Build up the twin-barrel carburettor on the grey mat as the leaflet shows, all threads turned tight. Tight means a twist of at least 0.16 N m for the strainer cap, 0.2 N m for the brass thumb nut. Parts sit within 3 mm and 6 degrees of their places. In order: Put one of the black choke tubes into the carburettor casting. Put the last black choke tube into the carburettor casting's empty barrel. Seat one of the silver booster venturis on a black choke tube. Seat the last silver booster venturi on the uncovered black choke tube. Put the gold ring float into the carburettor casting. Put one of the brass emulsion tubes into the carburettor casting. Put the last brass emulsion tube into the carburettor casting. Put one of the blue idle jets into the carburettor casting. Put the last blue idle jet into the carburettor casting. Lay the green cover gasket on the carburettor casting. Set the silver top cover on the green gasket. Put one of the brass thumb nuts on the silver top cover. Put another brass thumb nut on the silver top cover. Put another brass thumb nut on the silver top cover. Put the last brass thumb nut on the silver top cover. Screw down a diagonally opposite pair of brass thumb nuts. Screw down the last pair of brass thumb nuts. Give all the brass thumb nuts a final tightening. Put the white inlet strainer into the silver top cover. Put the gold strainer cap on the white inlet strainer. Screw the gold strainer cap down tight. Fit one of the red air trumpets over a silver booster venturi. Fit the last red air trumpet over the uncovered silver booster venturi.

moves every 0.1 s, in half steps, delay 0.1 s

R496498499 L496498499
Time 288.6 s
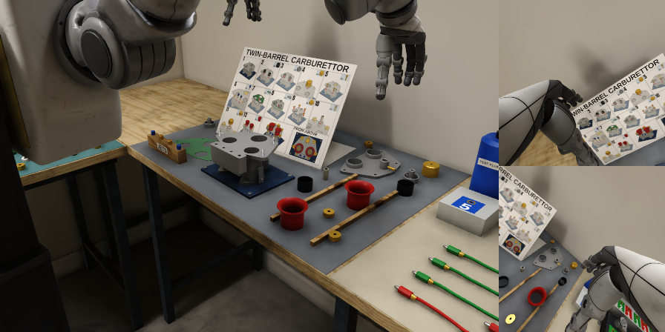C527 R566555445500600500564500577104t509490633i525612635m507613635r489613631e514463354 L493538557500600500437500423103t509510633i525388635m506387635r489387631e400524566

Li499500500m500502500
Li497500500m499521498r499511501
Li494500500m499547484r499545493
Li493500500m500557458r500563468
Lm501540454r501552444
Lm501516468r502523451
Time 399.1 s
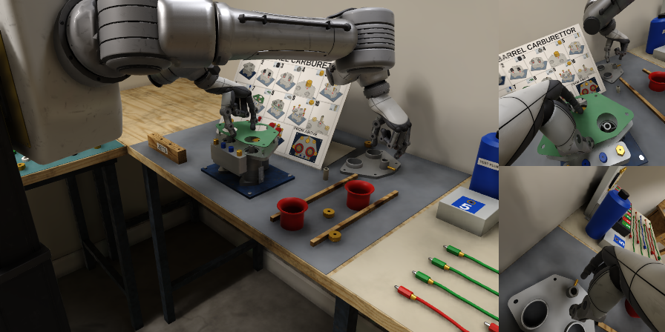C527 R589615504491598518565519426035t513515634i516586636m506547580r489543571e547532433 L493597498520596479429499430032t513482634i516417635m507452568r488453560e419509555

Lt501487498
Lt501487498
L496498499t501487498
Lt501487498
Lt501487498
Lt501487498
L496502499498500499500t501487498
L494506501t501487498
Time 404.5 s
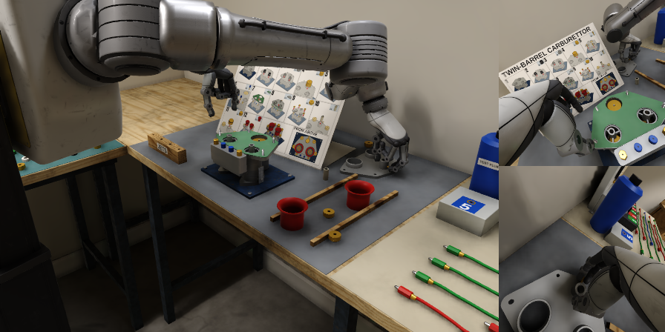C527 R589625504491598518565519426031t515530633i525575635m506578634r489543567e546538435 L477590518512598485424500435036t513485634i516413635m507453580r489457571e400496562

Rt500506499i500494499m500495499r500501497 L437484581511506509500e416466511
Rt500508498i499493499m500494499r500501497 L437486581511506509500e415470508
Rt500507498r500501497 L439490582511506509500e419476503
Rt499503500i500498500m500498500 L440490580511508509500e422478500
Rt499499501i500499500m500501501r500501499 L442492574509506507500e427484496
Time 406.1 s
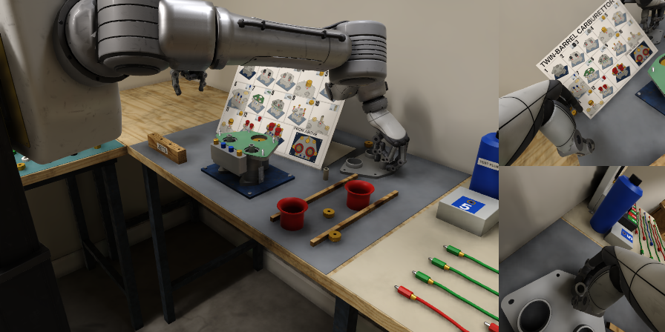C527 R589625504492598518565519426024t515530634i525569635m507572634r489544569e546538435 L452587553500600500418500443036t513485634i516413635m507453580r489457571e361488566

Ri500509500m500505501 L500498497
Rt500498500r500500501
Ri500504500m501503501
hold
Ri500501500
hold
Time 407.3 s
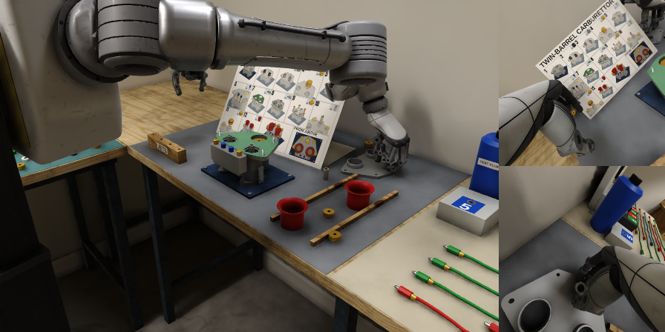C527 R589625503492598518565519426026t515531634i526575635m507572636r489543571e546538435 L453587553500600500418500443036t513485634i516413635m507453580r489457571e362488566

Rt500499500i500495500
Ri500495500m500501500
Ri500494500m500501500
Ri500494500
Ri500494500
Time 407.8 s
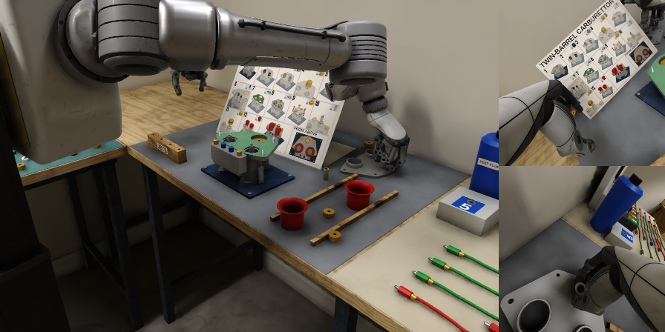C527 R589625503491598518565519426021t515531634i526568636m507568635r489543571e546538435 L453587553500600500418500443036t513485634i516413635m507453580r489457571e362488566

Rt500505499i499497499m500498499
Rt501515496i498494497m500493497r500501497
Rt502519495i498492497m500492497r500500497
Rt501518495r500500497
R500496497t501518495i498491497r500500497
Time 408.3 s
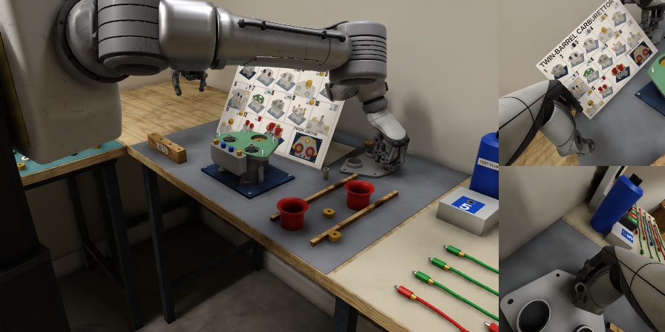C527 R589625504491598518565519426018t516532634i526566635m507566635r489544569e546538435 L453587553500600500418500443036t513485634i516413635m507453580r489457571e361488566

R500494497t501517495r500500497
R500482497t501517495m499493497r500500497
R497462498500496500500t501518494i499490497m499492497r500501497
R495440496500486500500t501521493i499489496m500491496r500501497
R495418494500476500500t502523492i498488496m500490496r500501497e515450474
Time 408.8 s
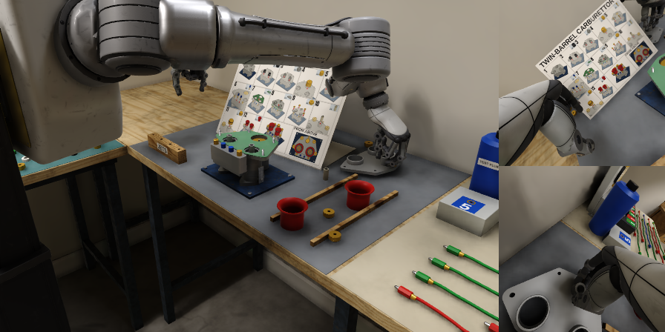C527 R589621503491598517567519428017t516533634i526566635m506566635r489544564e546536434 L453587553500600500418500443036t513485634i516413635m507453580r489457571e361488566

R491406485500470500500t502523492r500501497e518438461
R484402478502466501500t501523492e519434449
R476402469502464501500t501523492r500501499
R468406460500464503500t501523492r500501499
R456416453500464503500t501523492i498488496
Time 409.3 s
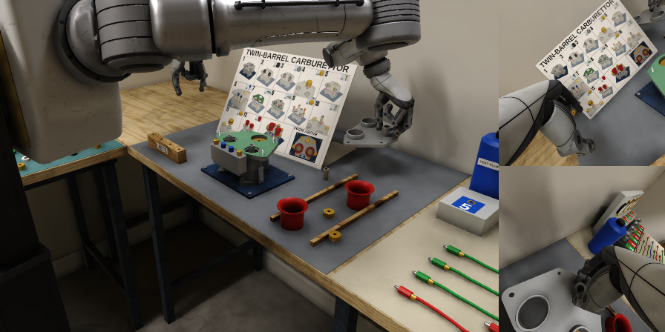C527 R585596498487598514585518451016t516533634i526566635m506566635r489546561e551520420 L453587553500600500418500443036t513485634i516413635m507453580r489457571e361488566

R442428447500464503500t501523492
R431442449499464502500t501523492
R418456452499464502500t501523492e496466436
R409472460500464503500t501523492e495472445
R401484471500462503500t501523492
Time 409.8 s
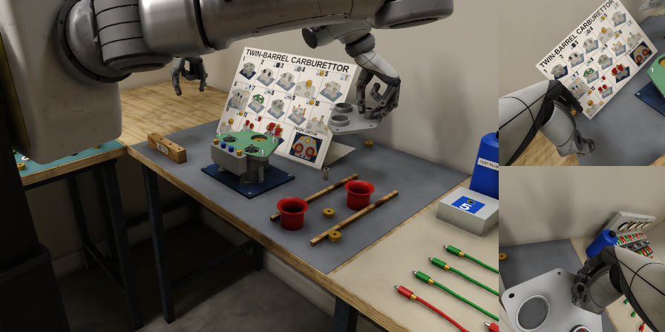C527 R567581485484598509597517482016t516534634i526566635m506566635r489546560e552508399 L453587552500600500418500443036t513485634i516413635m507453580r489457571e362488566

R397496483499462504500t501523492
R396506497499464504500t500523492
R397512511499464502500t500523492
R399516523499464502500t500523492
R401520532500464503500t500523492e504518554
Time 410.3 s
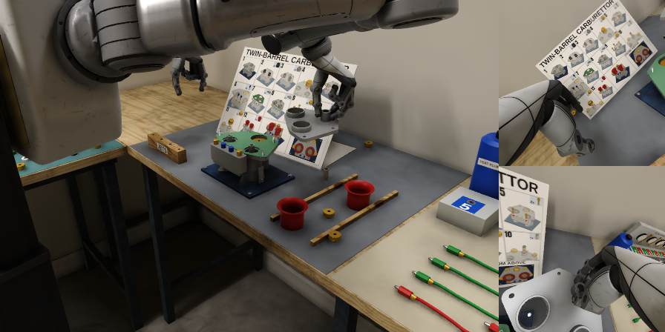C527 R540582483482598502597517515016t516534634i526566635m506566635r489546560e552507394 L453587552500600500418500443036t513485634i516413635m507453580r489457571e362488566

R405520540500464503500t500523492e503520565
R409520548500464503500t500523492e500524571
R413522554500464503500t500523492e496526580
R416520559500464503500t500523492
R423518564500464503500t500523492
